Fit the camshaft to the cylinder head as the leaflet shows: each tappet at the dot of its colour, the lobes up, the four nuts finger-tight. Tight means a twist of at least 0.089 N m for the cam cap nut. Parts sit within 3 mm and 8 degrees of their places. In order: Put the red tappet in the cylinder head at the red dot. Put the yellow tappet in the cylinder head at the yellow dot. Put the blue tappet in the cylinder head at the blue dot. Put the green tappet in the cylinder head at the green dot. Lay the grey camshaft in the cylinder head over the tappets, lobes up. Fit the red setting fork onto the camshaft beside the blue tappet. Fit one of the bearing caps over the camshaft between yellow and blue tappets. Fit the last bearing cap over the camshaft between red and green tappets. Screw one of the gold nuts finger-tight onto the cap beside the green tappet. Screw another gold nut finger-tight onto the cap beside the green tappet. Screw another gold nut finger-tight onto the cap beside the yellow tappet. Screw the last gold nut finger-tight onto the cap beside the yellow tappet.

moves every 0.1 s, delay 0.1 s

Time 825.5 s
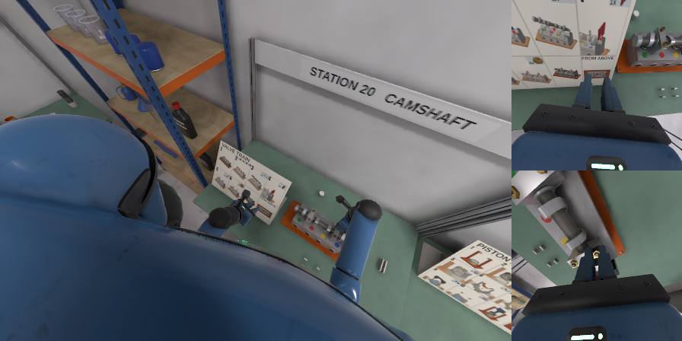C559 R597706294499600500587501549012e559658224 L500690312548576543567500426021e428639220

R501500500500552499500
R501500500500541500510
R500500500500520500507
hold
hold
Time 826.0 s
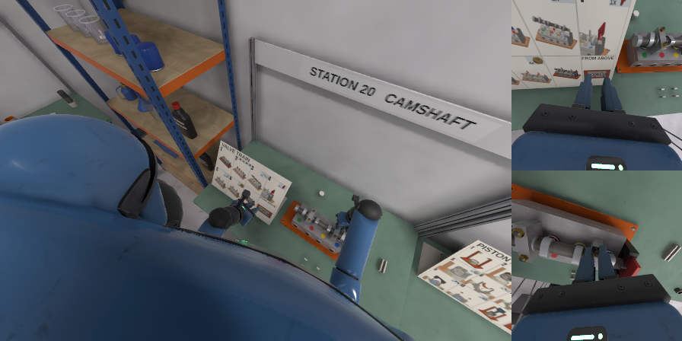C559 R597706294499600500599501484012e558658224 L500690312548576543567500426021e428639220

hold
hold
R500499500500487500500
R500499500500464500500
R500500500500448500500
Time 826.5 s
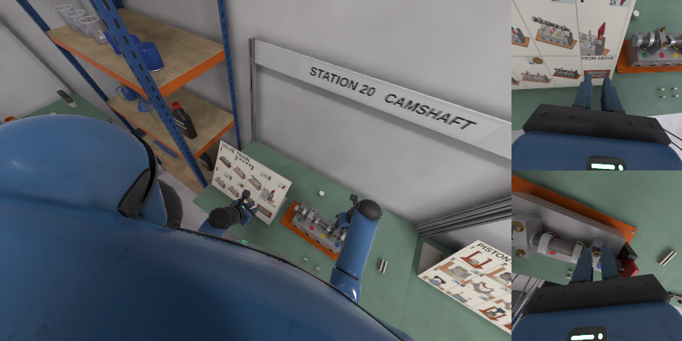C559 R597706294500600500600500500019e558658224 L500690312548576543567500426021e427639220

R500500500500443500500
R500500500500443500500
R500499500500443500500
R500499500500443500500
R500499500500443500500
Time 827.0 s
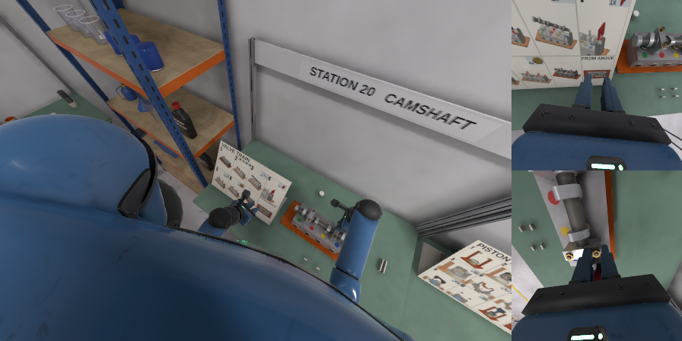C559 R596706294500600500547500588019e558658224 L500690312548577543567500426021e427639220

R500500500500443500500
R500500499500443500500
R500500499500443500500
R500500500500443500500
R500500500500443500500
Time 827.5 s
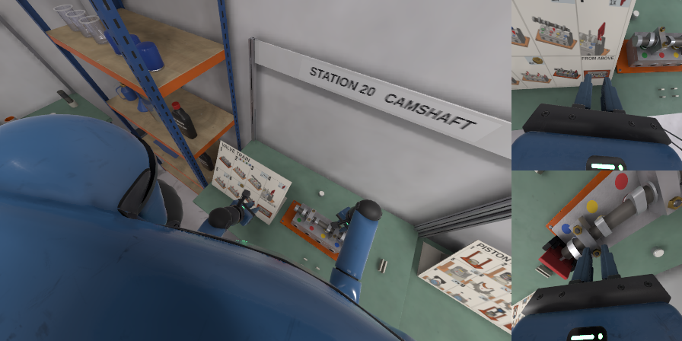C559 R596706294500600500443500582019e558658224 L500690312548576543567500426021e427639220

R500499500500443500500
R500499500500443500500
R500500500500444500500
R500500500500443500500
R500500500500443499500
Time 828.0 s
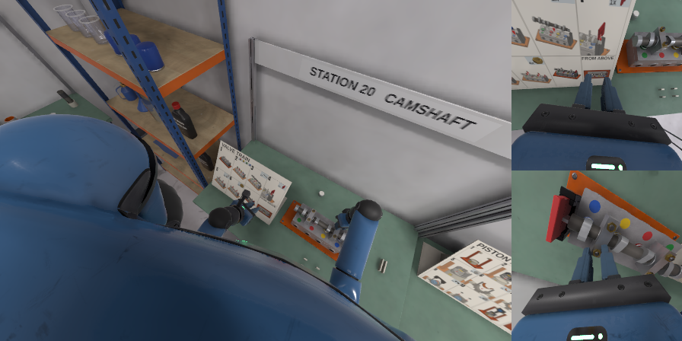C559 R596706294500600500401500488019e558658224 L500690312548576543567500426021e427639220

R500500500500443499500
R500500500500443500500
R500500500500443500500
R500500500500443500500
R500499500500443500500
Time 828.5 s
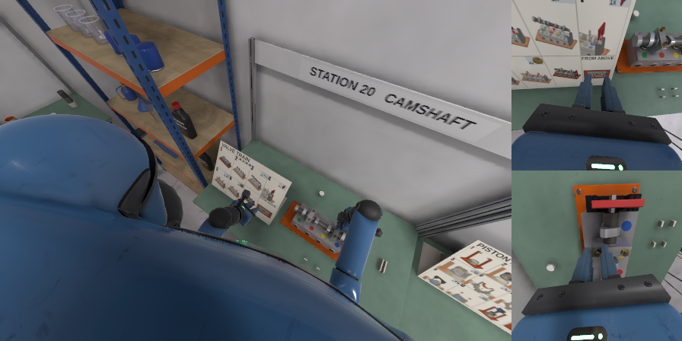C559 R597706294500600501465500406019e558658224 L500690312548576543567500426021e427639220

R500499500500443500500
R500500500500456500481
R500500500500479500500
hold
hold
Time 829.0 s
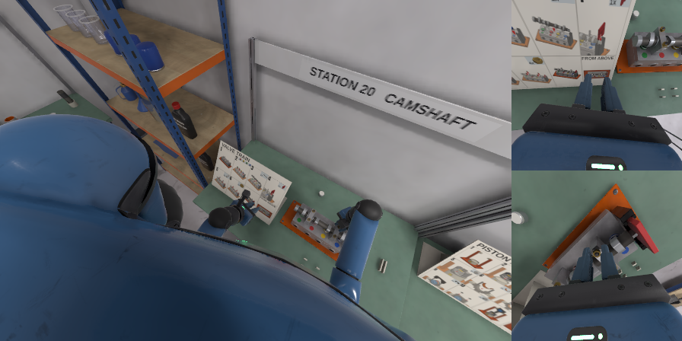C559 R597706294499600500536500407019e558658224 L500690312548576543567500426021e427639220

hold
hold
R500500500500513500500
R500500500500535500500
R500500500500550500500
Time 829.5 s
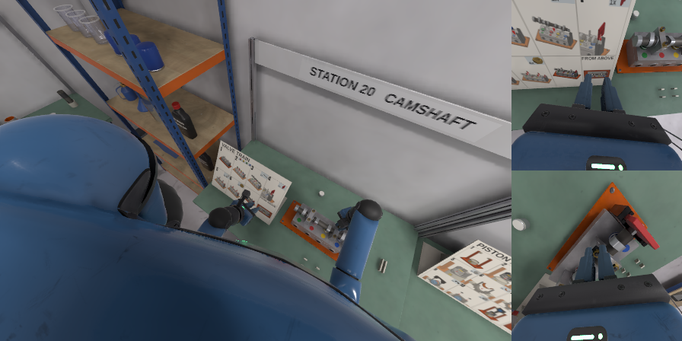C559 R597706294500600500521500402012e558658224 L500690312548576543567500426021e427639220

R500500500500554500500
R500500500500555500500
R500500500500555500500
R500500501500555500500
R500500501500555500500
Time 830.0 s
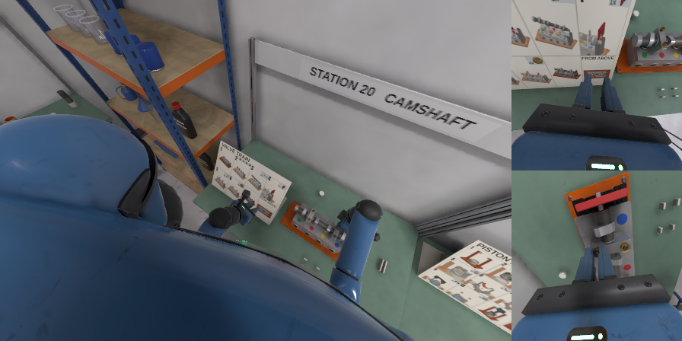C559 R597706294500600500427500432012e558658224 L500690312548576543567500426021e427639220

R500500501500555500500
R500500501500555500500
R500500501500556500500
R501500501500555500500
R501500501500555500500
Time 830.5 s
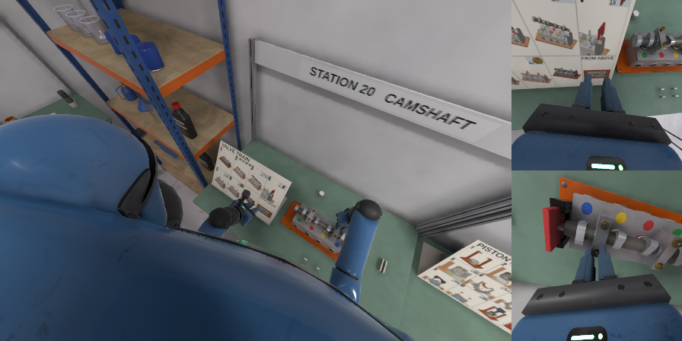C559 R596706294500600500405500531012e558658224 L500690312548576543567500426021e427639220

R501500501500555499500
R501500501500555499500
R501500501500555500500
R501500501500555500500
R501500500500556499500
